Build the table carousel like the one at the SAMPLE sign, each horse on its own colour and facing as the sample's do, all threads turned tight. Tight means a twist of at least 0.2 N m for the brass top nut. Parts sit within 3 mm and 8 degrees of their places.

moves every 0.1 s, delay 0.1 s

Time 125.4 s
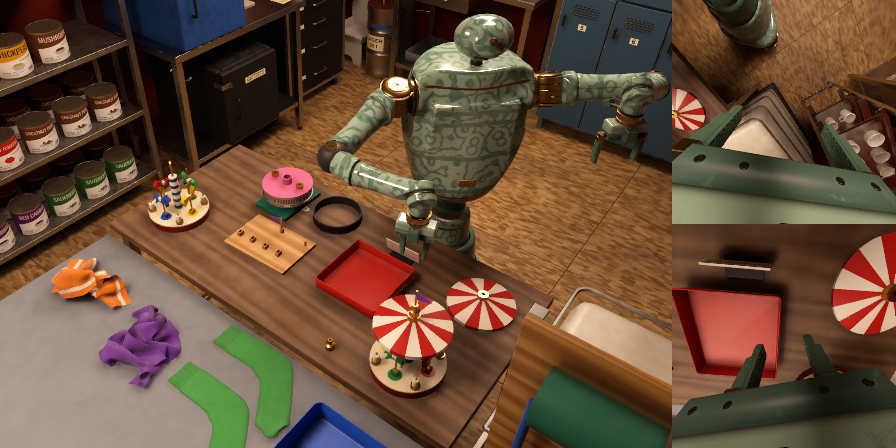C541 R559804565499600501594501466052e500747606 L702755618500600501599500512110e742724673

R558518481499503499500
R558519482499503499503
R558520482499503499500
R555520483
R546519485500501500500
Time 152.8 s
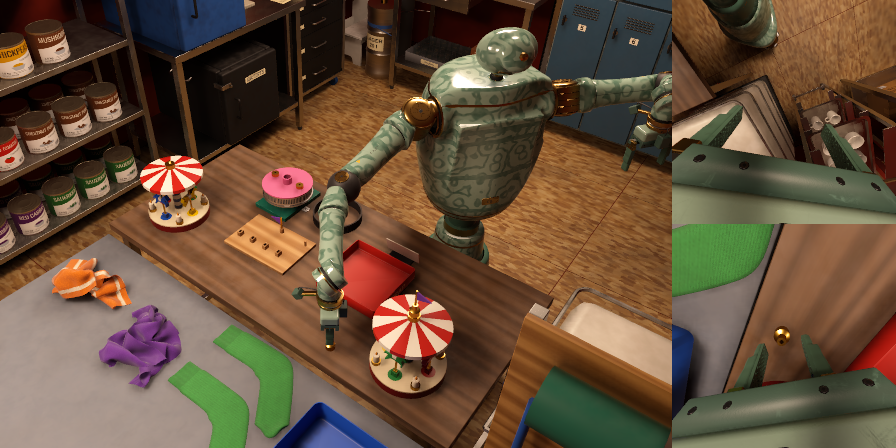C541 R497827511500600501498499600047e505753581 L721755611500600501596500528110e751724672

R501515497
R500519498
R501519499
R500516501
R500512501
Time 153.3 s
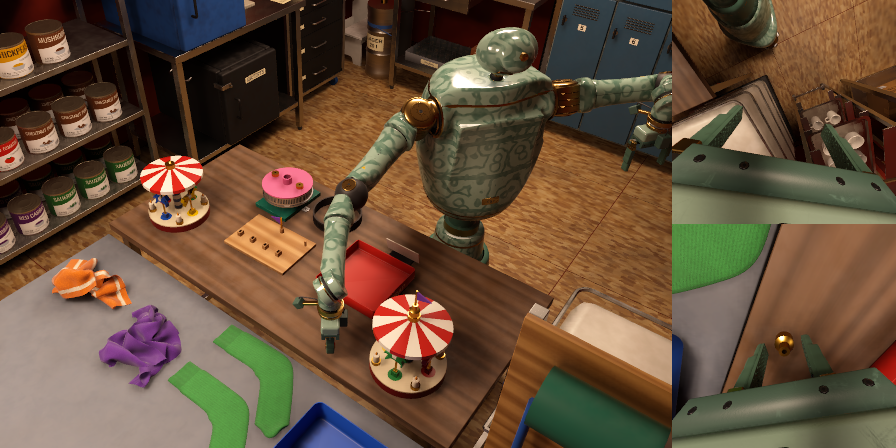C541 R498835511500600501498499600047e510757578 L721755611500600501596500528110e751724672

R500507500
R500503500
hold
hold
R500499500500500499460
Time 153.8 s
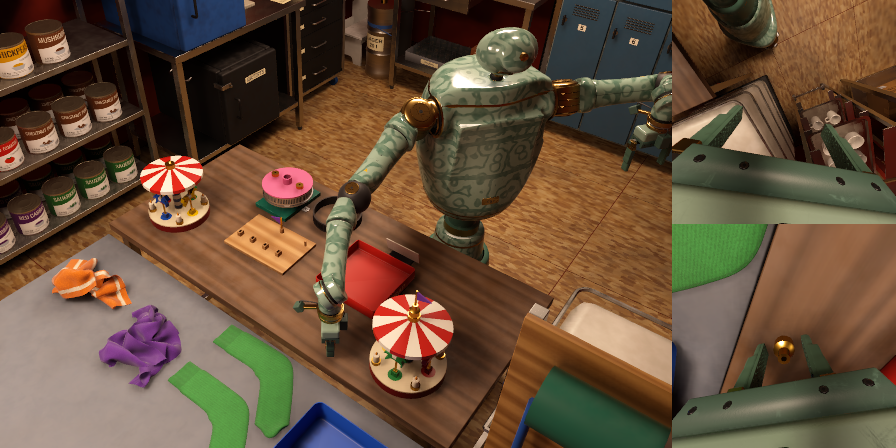C541 R498838511500600501498499600047e512759577 L721755611500600501596500528110e751724672

R500499500500500499460
R500500500500500500460
R500500500500500500490
R500500501500500500490
R500500501500500500490
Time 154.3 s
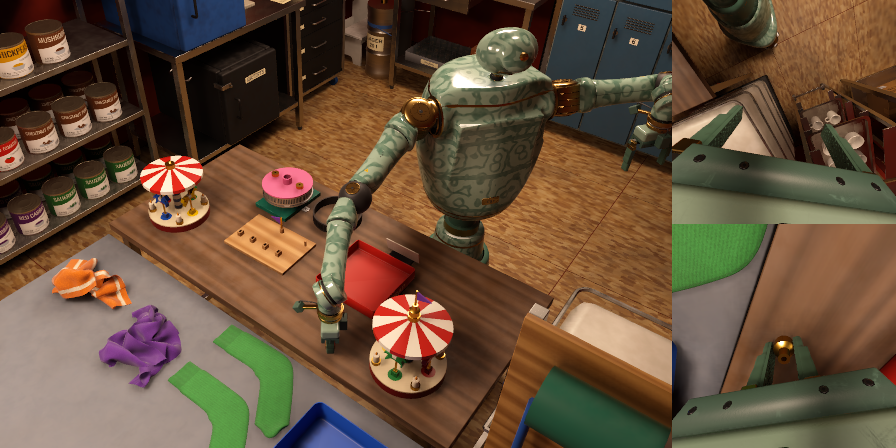C541 R498838511501600501498499600026e513759577 L721755611500600501596500528110e751724672

hold
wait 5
R499501500
hold
hold
hold
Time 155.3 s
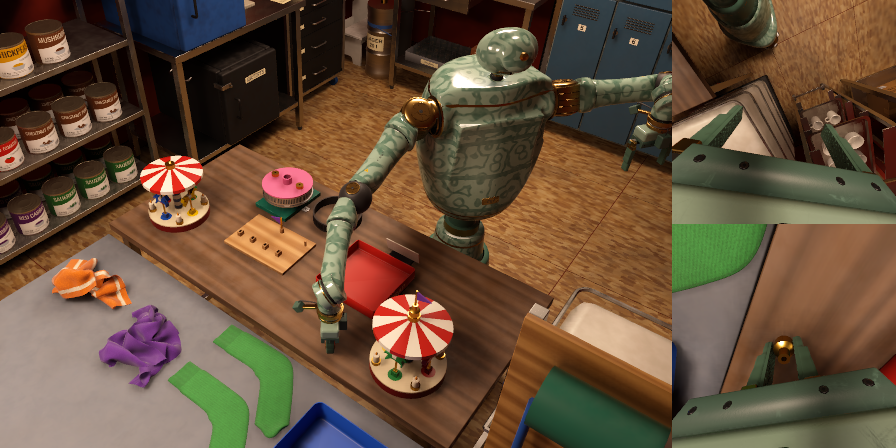C541 R498838511501600501499499600026e513759577 L721755611500600501596500528110e751724672

R500494500
R500484500
R500469500e482482507
R500456501
R500448501
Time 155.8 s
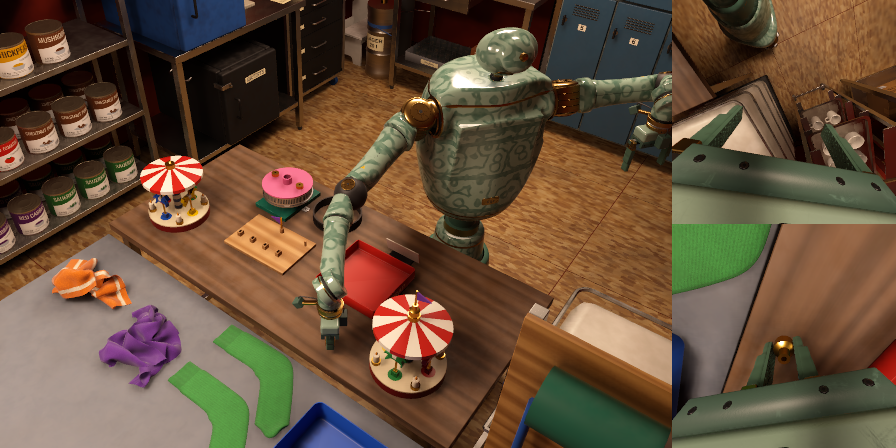C541 R498832510500600501498499600026e508755579 L721755611500600501596500528110e751724672

R501445500
R501444500
R500445500
R500449500
R501458500
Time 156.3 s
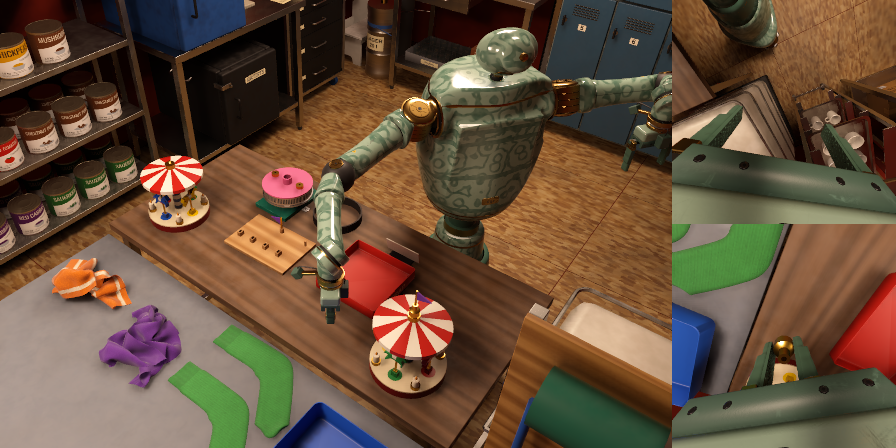C541 R498801510500600501499499600026e500742583 L721755611500600501596500528110e751724672

R500471500
R500481500
R500491500
hold
hold
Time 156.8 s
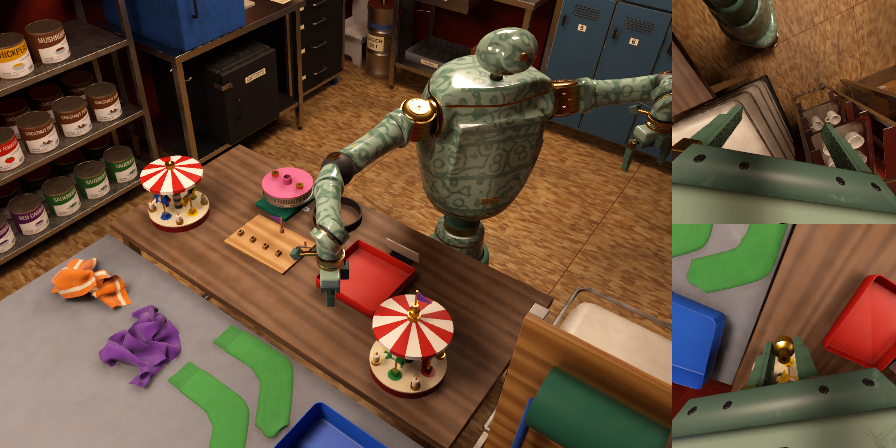C541 R498790510500600501498499600026e500739582 L721755611500600501596500528110e751724672

hold
B498499500
B495497500
B491494499
B488491498
B484488498
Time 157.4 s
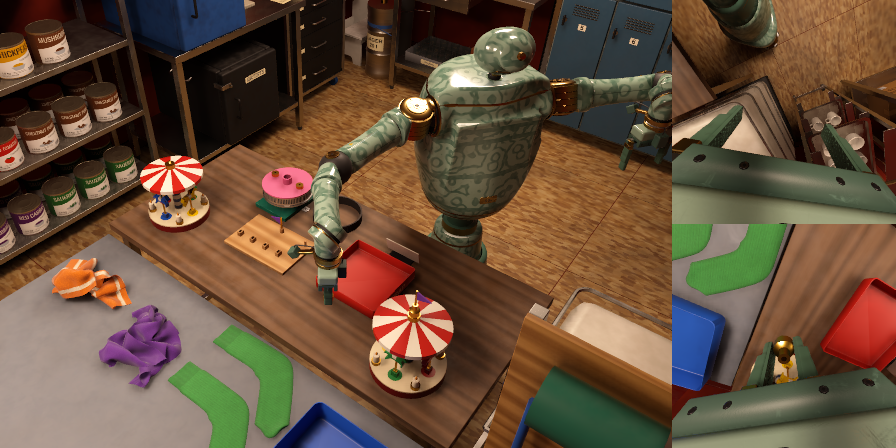C541 R495790513500600501499499600026e497739585 L718755613500600501596500528110e748724674

B481486498
B478484498
B475482497
B471480497
B468478497
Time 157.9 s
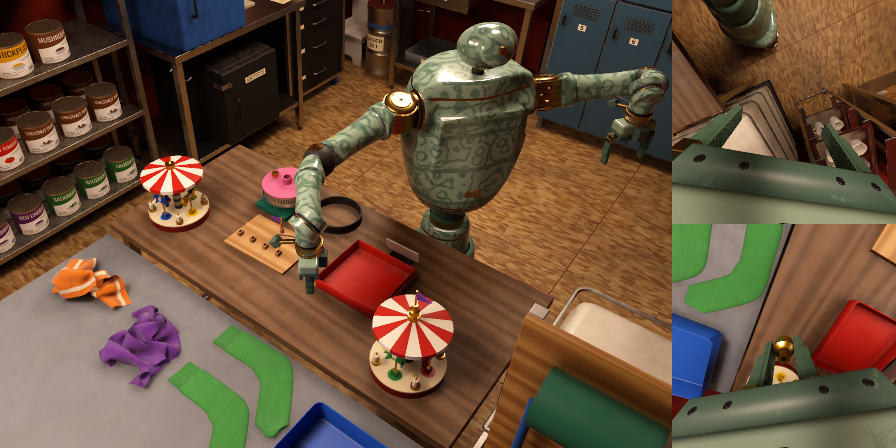C541 R481790523500600501500499600026e485739595 L705756621500600501596500527110e736724682

B466476497
B464474496
B461473495
B460472495
B458470496
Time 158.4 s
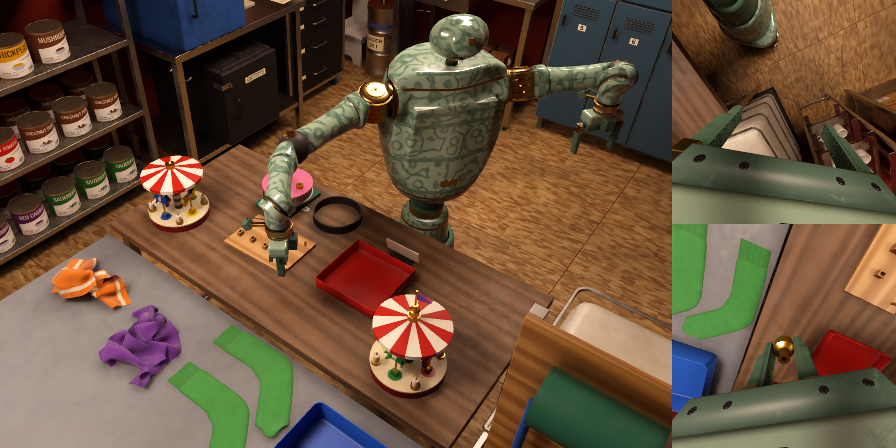C541 R463790538500600501501499600026e470739608 L688755633500600501597500525110e722724692

B457469496
B456469495
B454468495
B454468495
B454468495
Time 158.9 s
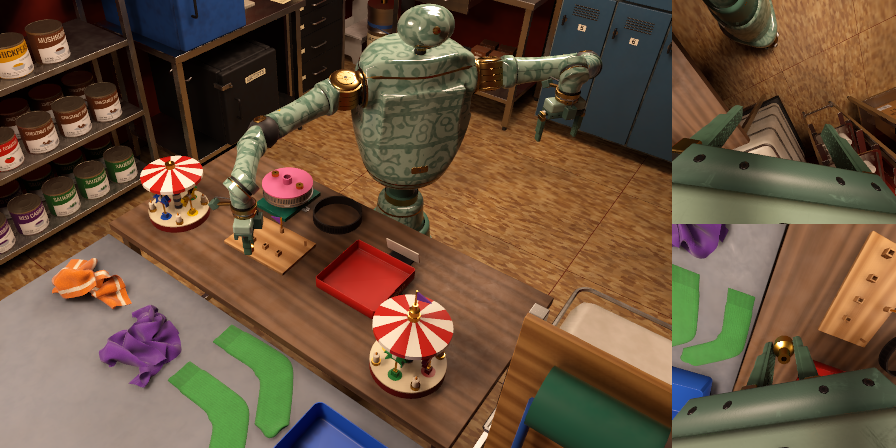C541 R436790561500600501503499600026e442739633 L663755652500600501597500524110e696724711

B455468495
B455468495
B456469496
B456469496
B458470496
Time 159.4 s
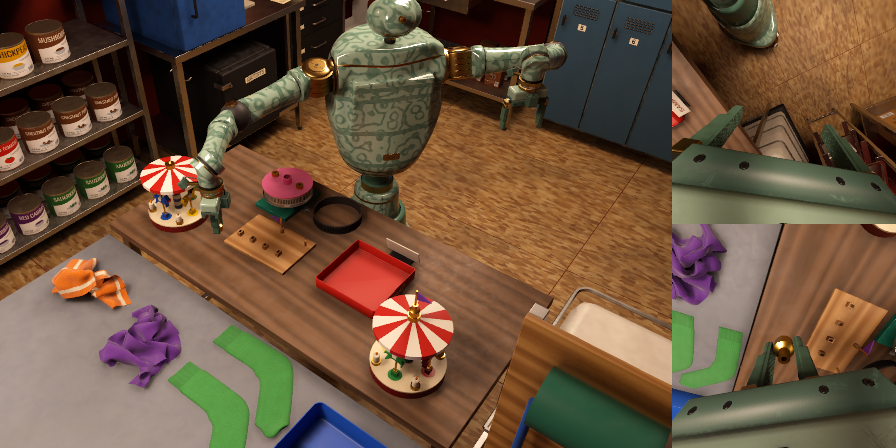C541 R414790580500600501504499600026e423739650 L643755667500600501598500522110e679724725

B459471495
B461473495
B463474496
B466476497
B469478497
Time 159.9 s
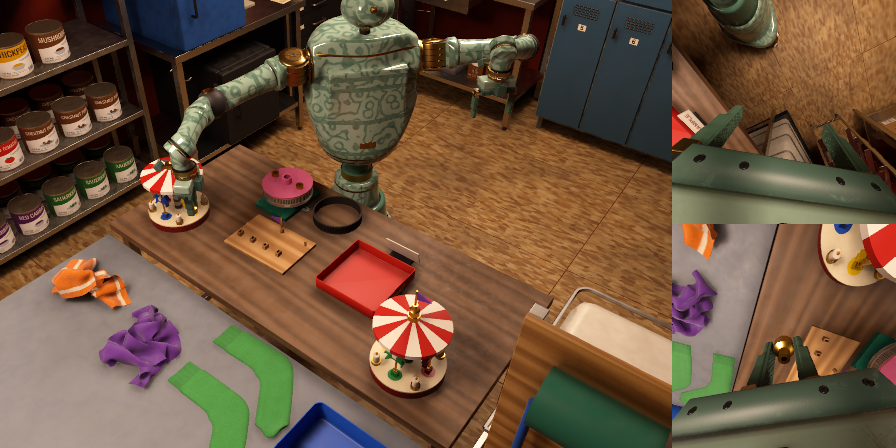C541 R393790599500600501506499600026e403739669 L623755683500600501598500521110e659724740

B471480497
B474481497
B477483497
B480486498
B483489498
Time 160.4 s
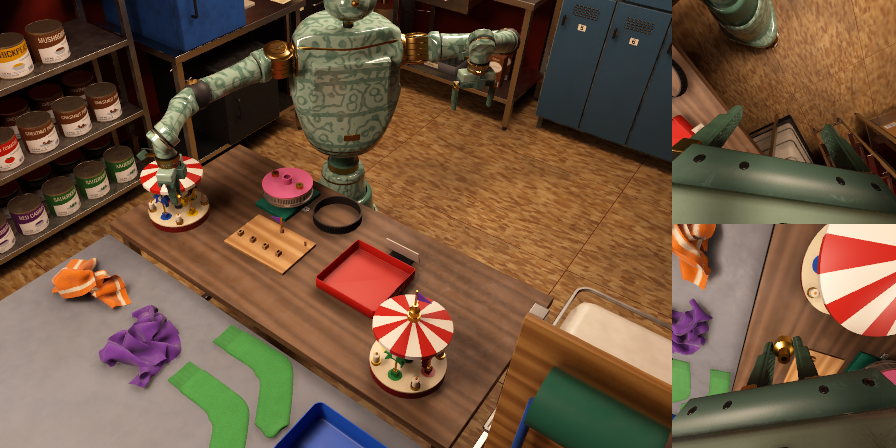C541 R379790612500600501507499600026e389739683 L609755693500600501598500520110e646724751

B487491499
B491493499
B495496499
hold
hold
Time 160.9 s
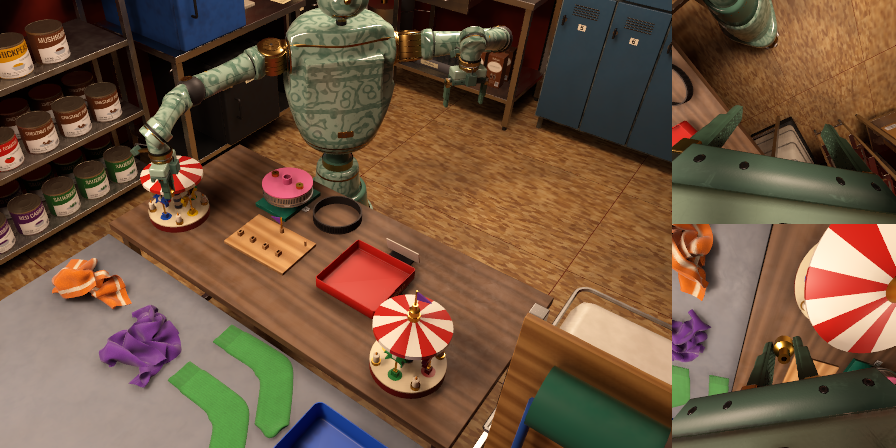C541 R373790617501600501507499600026e383739689 L604755697500600501598500519110e640724755

hold
hold
hold
R499493504500497500500
R499487509500492500500
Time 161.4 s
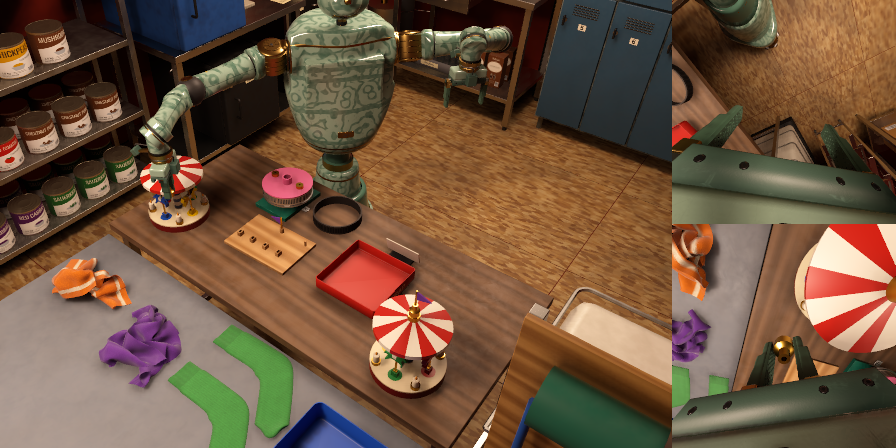C541 R374789617500600501506499600026e382739689 L605755697500600501598500519110e640724755

R497483517500479500500
R495484525500467500500
R494486530500459500500
R493487533501455499500
R493489534501453499500
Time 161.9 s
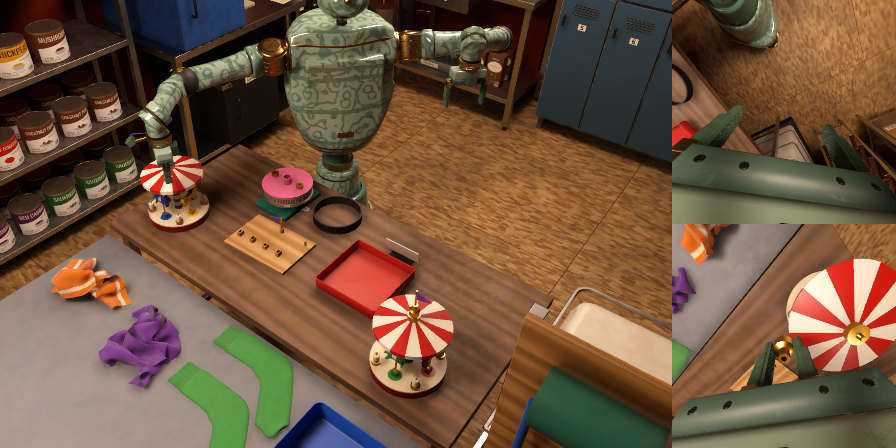C541 R371782630500600501450499586026e374736701 L605755697500600501598500519110e640724755

R493490535501452500500
R493492535501453500500
R494493534500455499500
R494496531500460499500
R495500527501468500500
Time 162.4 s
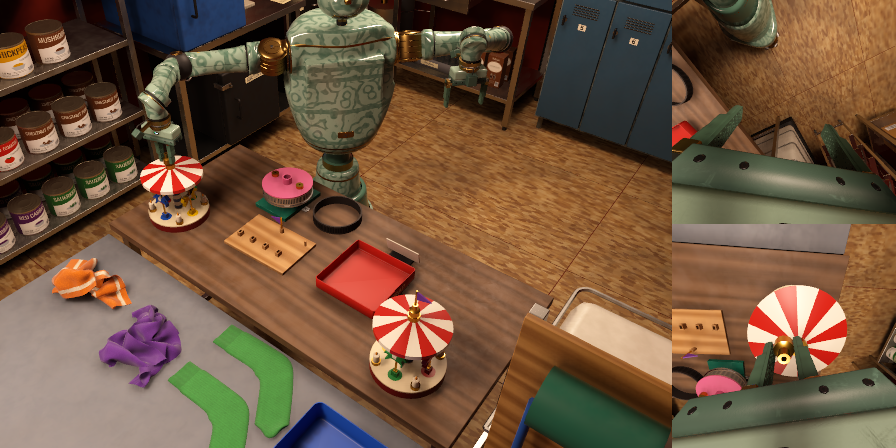C541 R368778646500600501404500529026e369731716 L605755697500600501598500519110e640724755

R497504519501480500500
R498507512500490499500
R498506506500496499500
hold
hold
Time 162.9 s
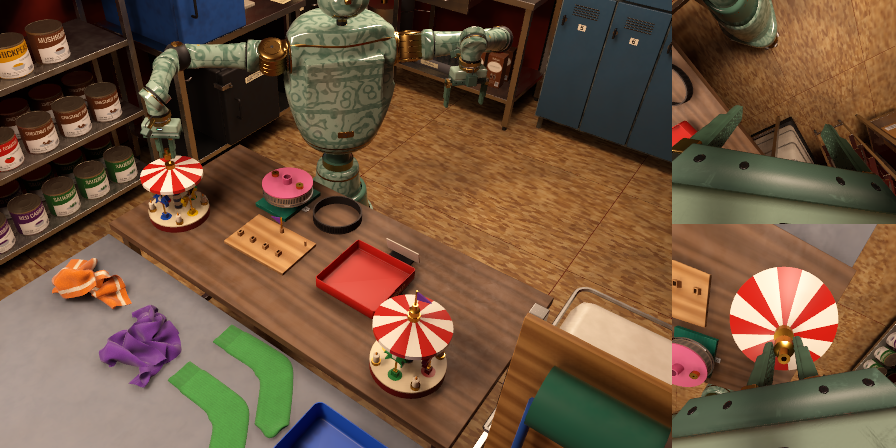C541 R366780653500600501400500502026e367727725 L605755697500600501598500519110e640724755

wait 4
R501498500
hold
hold
hold
R500501500
R500503501
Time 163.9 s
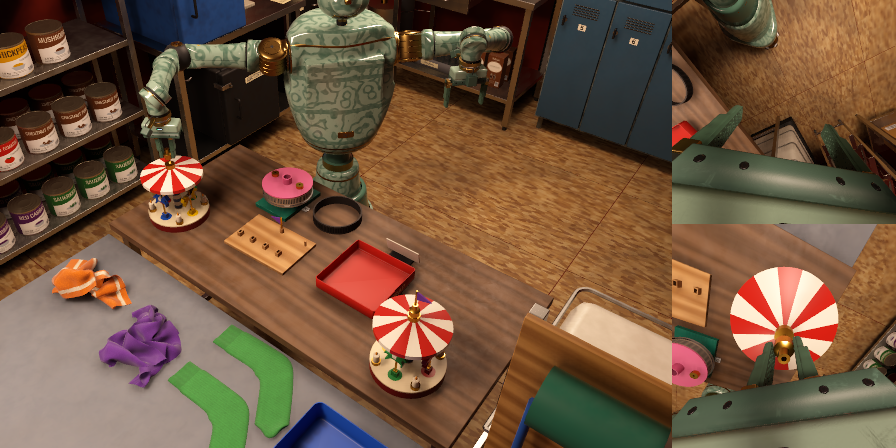C541 R366780653500600502400500503026e367727725 L605755697500600501598500519110e640724755

R500505501
R499505501
R499505500
R500505500
R500506500
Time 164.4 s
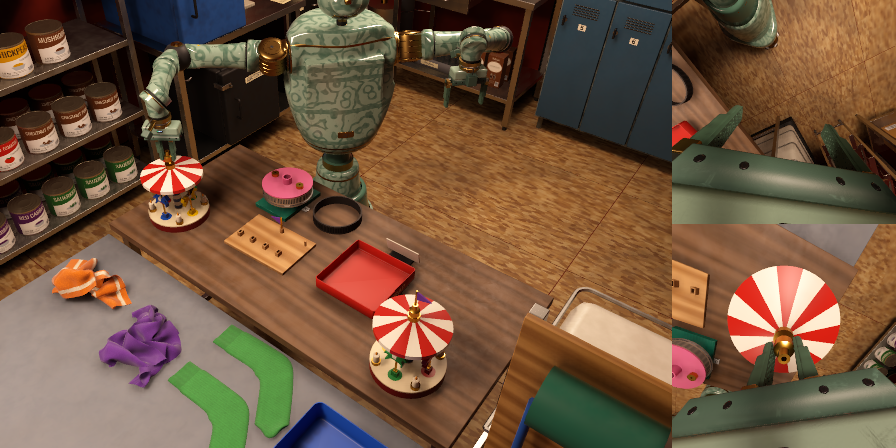C541 R366783653500600502400500503026e367727725 L605755697500600501598500519110e640724755

R500506501
R500507501
R500500500
hold
hold
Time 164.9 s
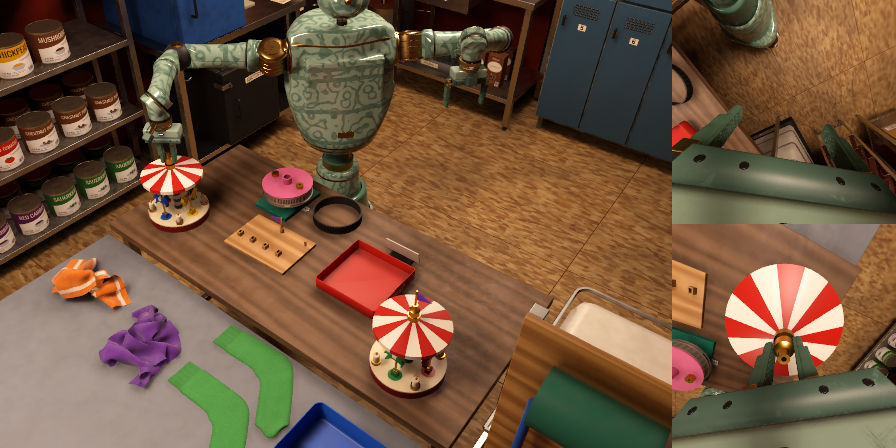C541 R366785653501600502400500502026e367727725 L605755697500600501598500519110e640724755

hold
hold
hold
hold
hold
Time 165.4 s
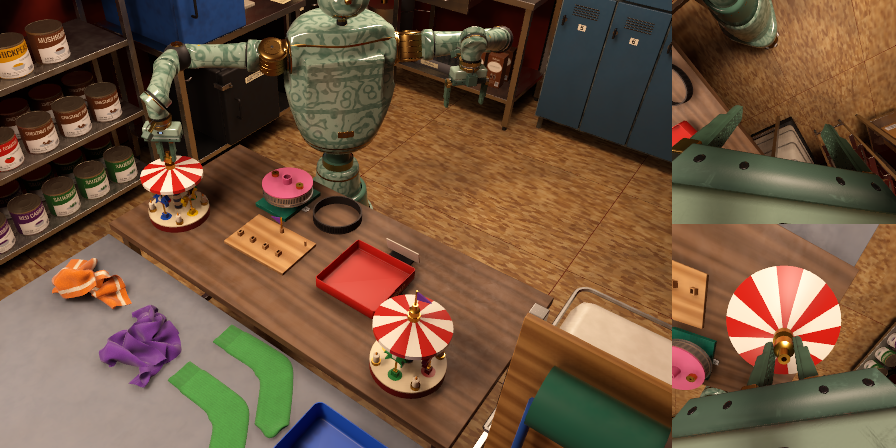C541 R366783653500600502400500503026e367727725 L605755697500600501598500519110e640724755

hold
R501500501
hold
R500501502
hold
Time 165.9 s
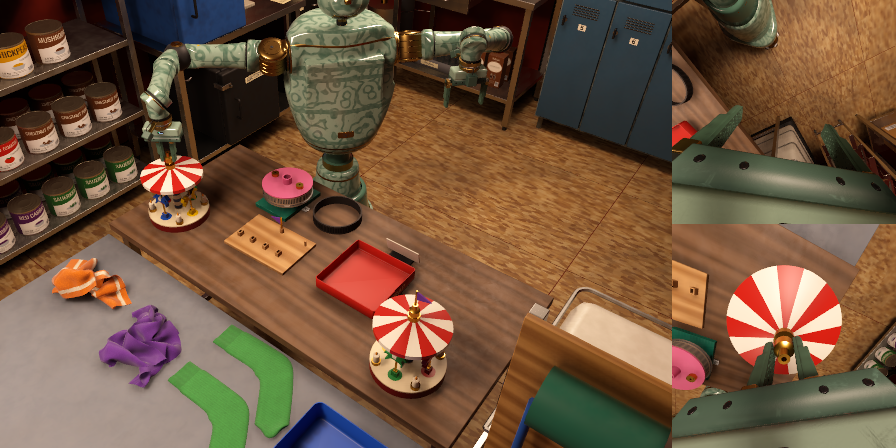C541 R366783653500600502400500503026e367727725 L605755697500600501598500519110e640724755

R499500501
R498501500
R498501499
R499501499
hold
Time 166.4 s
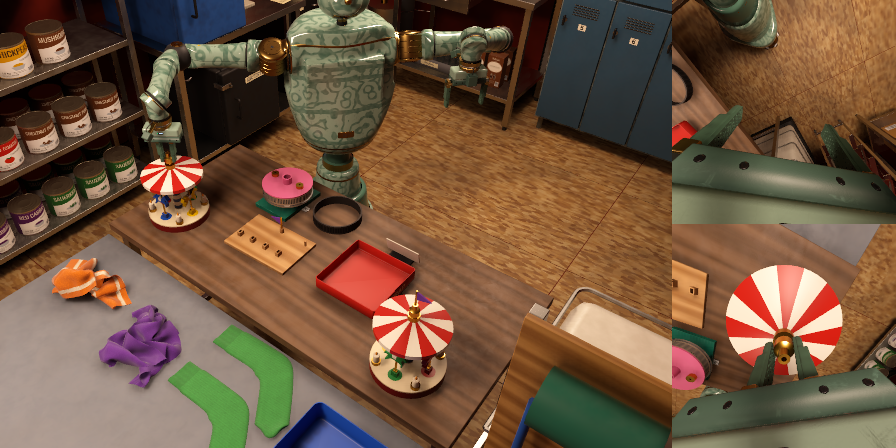C541 R366784653501600502400501502026e367727725 L605755697500600501598500519110e640724755

R500501499
hold
R501500500
R501500501
hold
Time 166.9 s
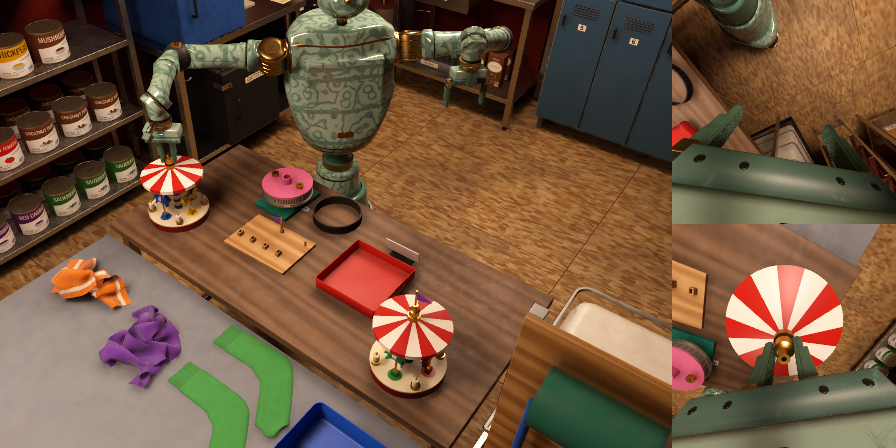C541 R367784653500600502400500503026e367727725 L605755697500600501598500519110e640724755

R499501501
hold
R499501500
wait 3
R500501500
hold
R500503500
hold
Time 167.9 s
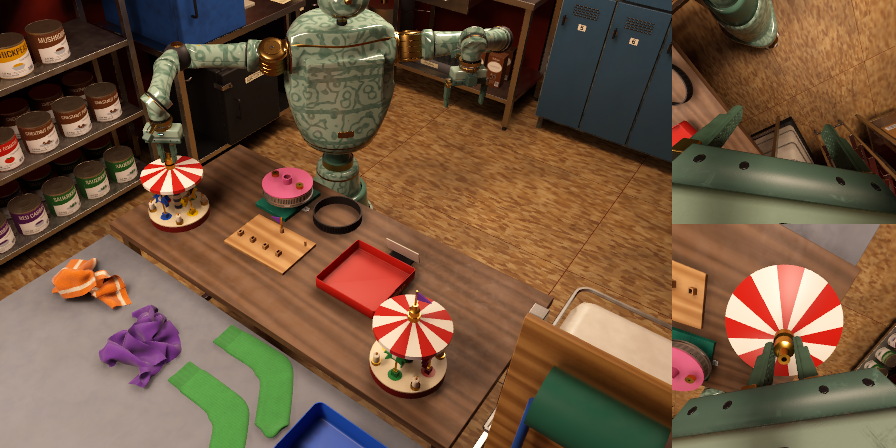C541 R367784653500600501400500503026e367727725 L605755697500600501598500519110e640724755

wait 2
R500504501500508500500
R500504500500529500500
R500504500500547500500
R500504500500554501500
R500504500501555501500
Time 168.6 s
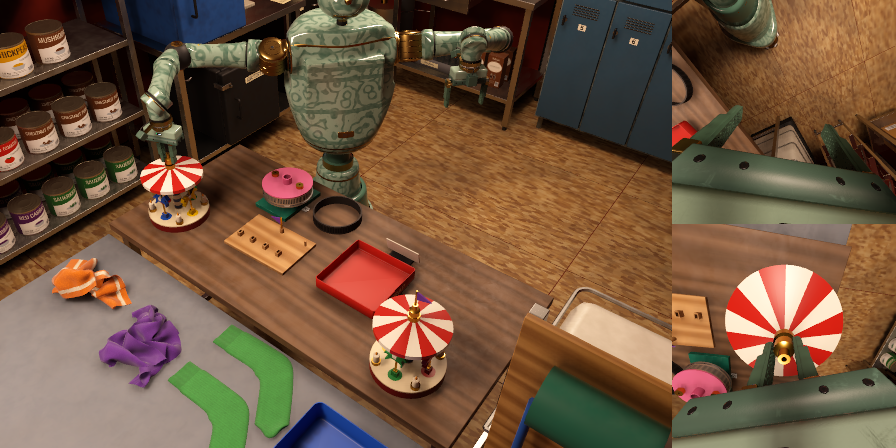C541 R366785653500600501407500538026e367727725 L605755697500600501598500519110e640724755

R500503500500554500500
R500503500500550500500
R500503500500537500500
R500503500500525500500
R501503500500519500500
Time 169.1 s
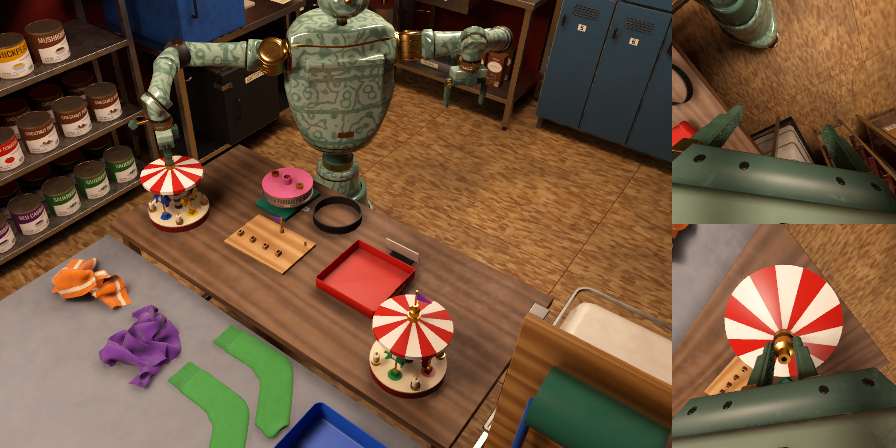C541 R366785653500600501470499595026e367725725 L605755697500600501598500519110e640724755

R501503500500518500500
R501503500500519500500
R501503500500524500500
R501503500500537500500
R501503499500549500500
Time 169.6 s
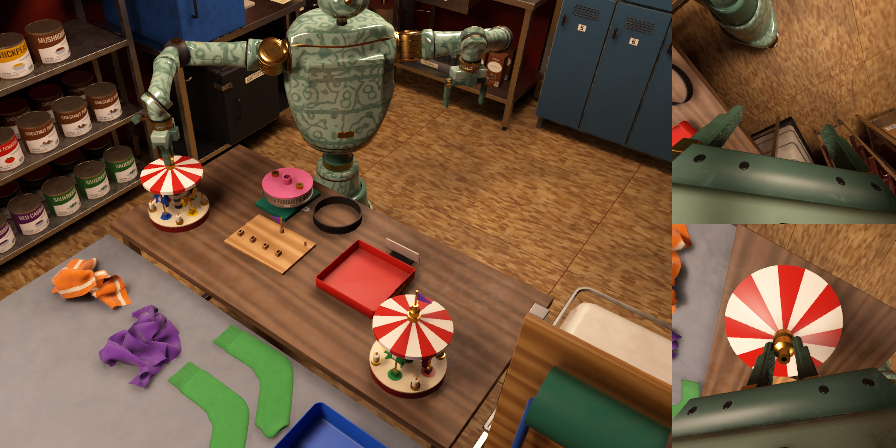C541 R366785653500600501506499600026e367724725 L605755697500600501598500519110e640724755

R501503499500554500500
R500503499500555500500
R500503499500555500500
R500503499500556501500
R500503499500556501500
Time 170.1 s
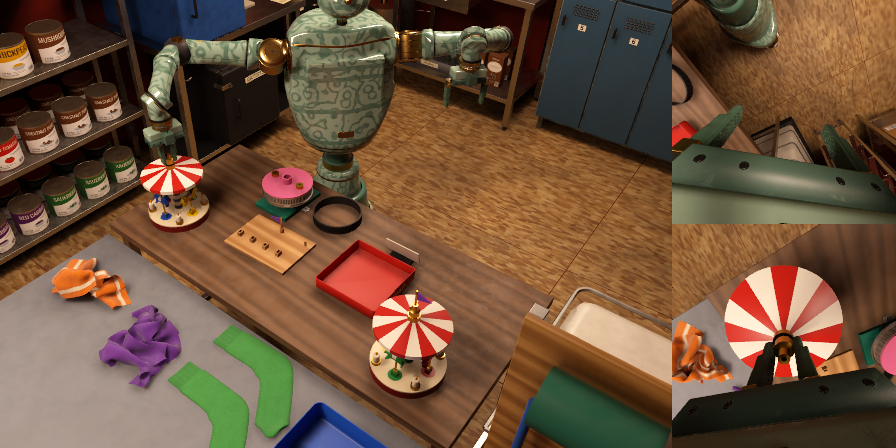C541 R366785653500600501584499554026e367722725 L605755697500600501598500519110e640724755

R500503499500555501500
R500503499499555500500
R500502499499550500500
R500502499500537500500
R500502499500524500500
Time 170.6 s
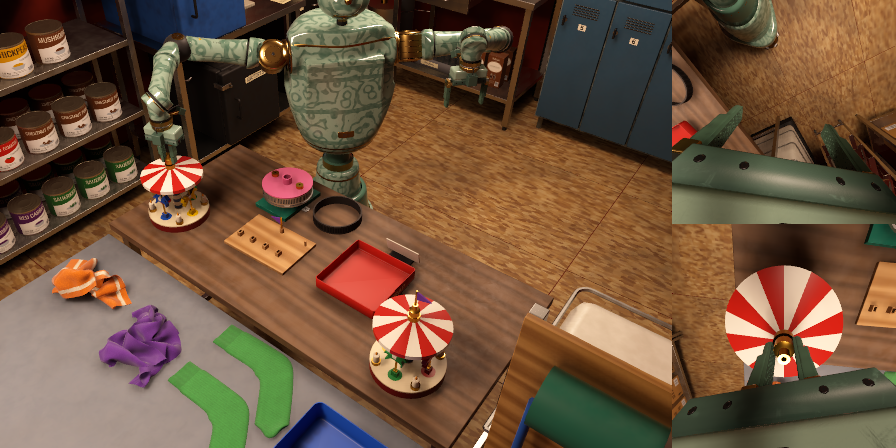C541 R367785653500600502589501455026e368719724 L605755697500600501598500519110e640724755

R500503499500519500500
R501503499500519500500
R500503499500519500500
R500503499500524500500
R500503499500537500500
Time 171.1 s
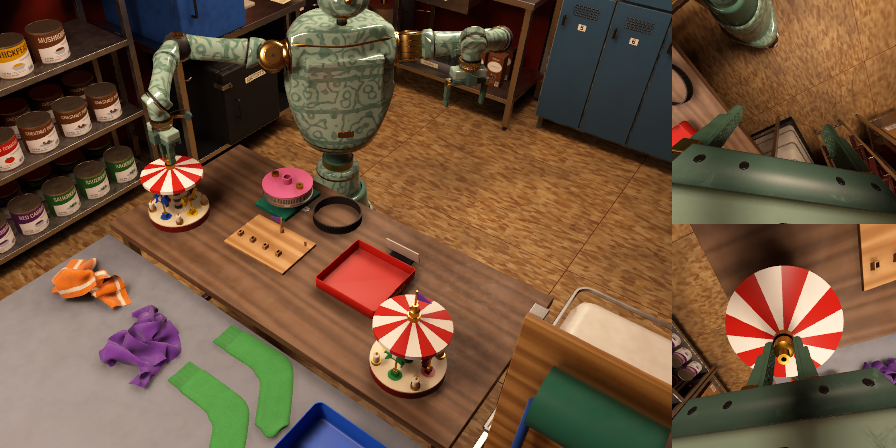C541 R367785654500600502571501429026e368718724 L605755697500600501598500519110e640724755

R501503499500549500500
R501503499500554501500
R501503499500556501500
R501503499500556500500
R501503499499547500500
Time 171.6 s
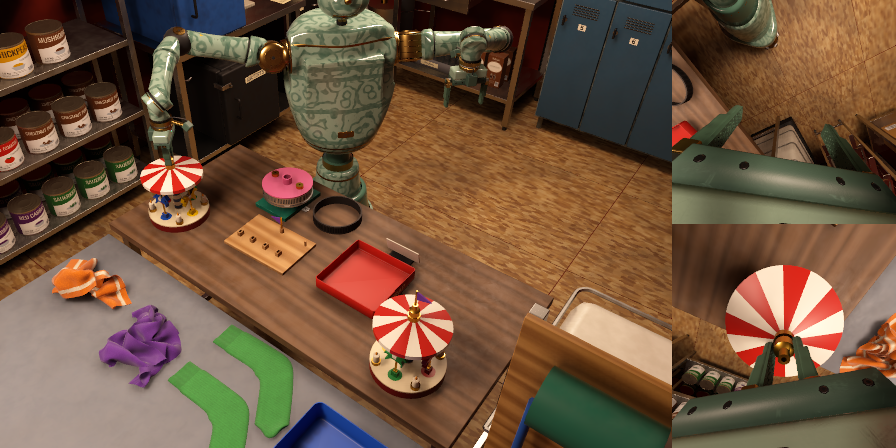C541 R366785654500600502495502400026e370713723 L605755697500600501598500519110e640724755

R501503499499526500500
R501503499500509500500
hold
hold
R500500500
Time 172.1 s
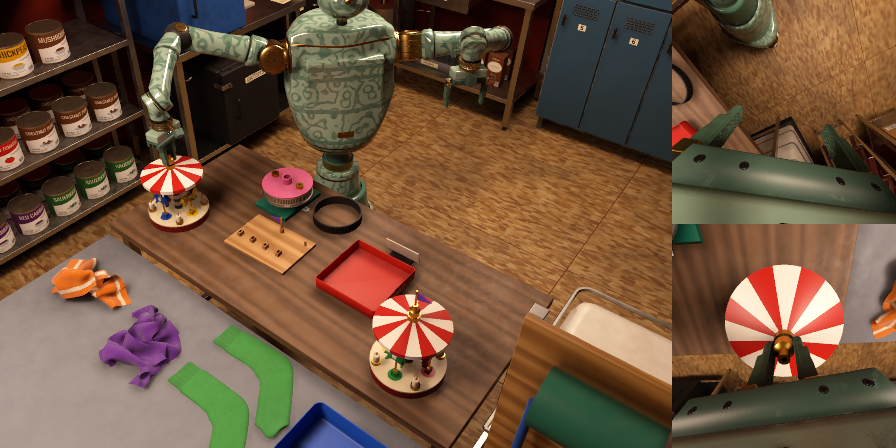C541 R366785654500600502454501411026e371709722 L605755697500600501598500519110e640724755

hold
hold
hold
R500500499500500500512
hold
hold
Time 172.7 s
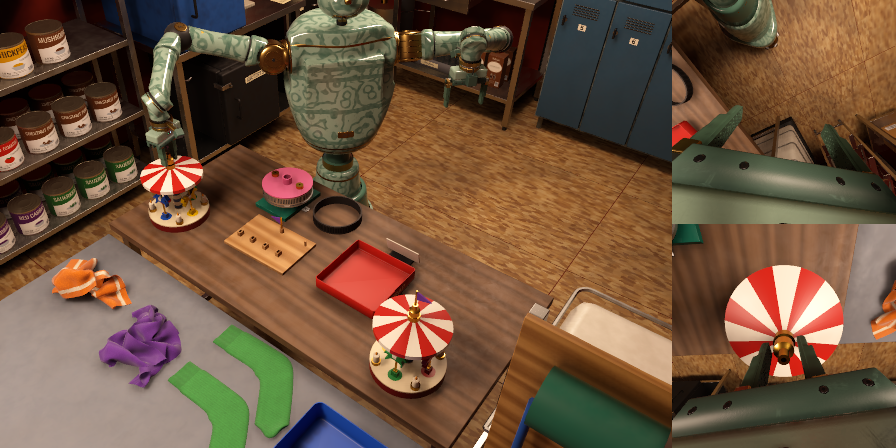C541 R366785653500600502454501411038e371709722 L605755697500600501598500519110e640724755

hold
R500500501500495500500
R501501500500474500500
R501502500500452500500
R501501500500441500500
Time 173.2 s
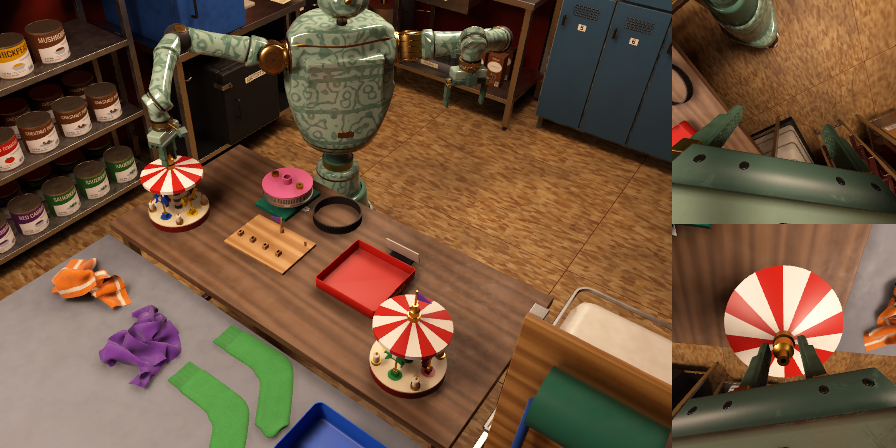C541 R367786653500600501488501401038e370712723 L605755697500600501598500519110e640724755

R500500500500440499500
R500500500500441500500
R500500500500440500500
R500500500500440500500
R500499500500440500500
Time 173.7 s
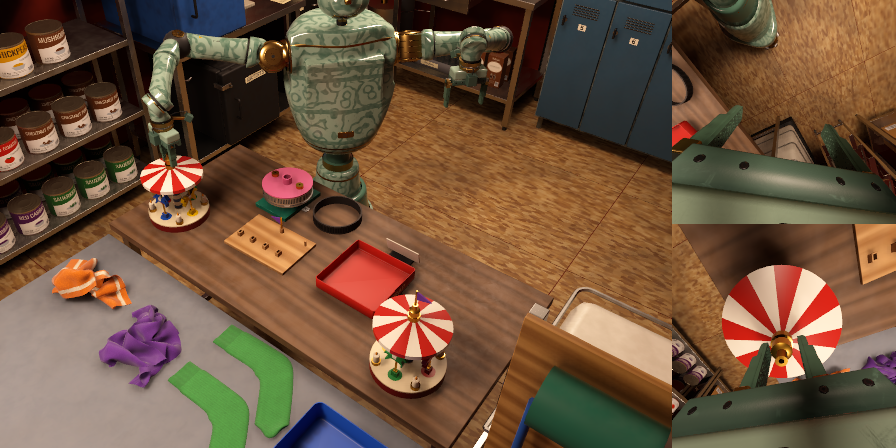C541 R367786653500600500582500443038e368717724 L605755697500600501598500519110e640724755

R500500501500440500500
R500500501500440500500
R500499500500440500500
R500499500500440501500
R500500500500440501500
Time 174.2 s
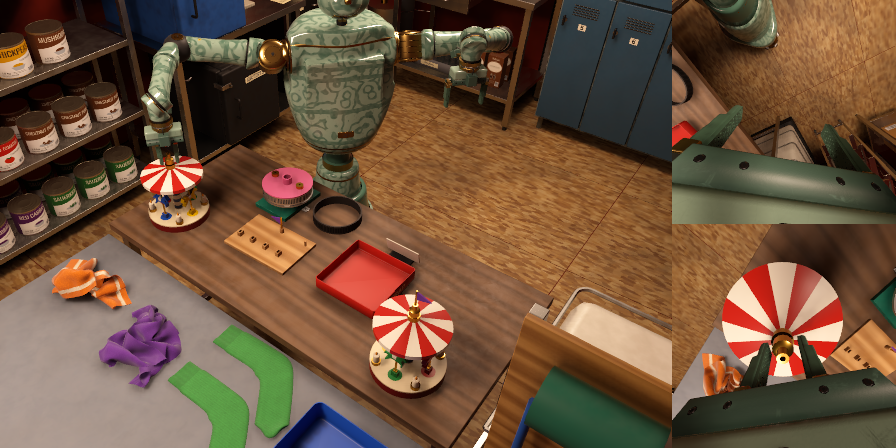C541 R367786653501600500588499547038e368720725 L605755697500600501598500519110e640724755

R500500501500440500500
R500500501500440500500
R500500500500440500500
R500499500500440500500e499508500
R500499500500440500500
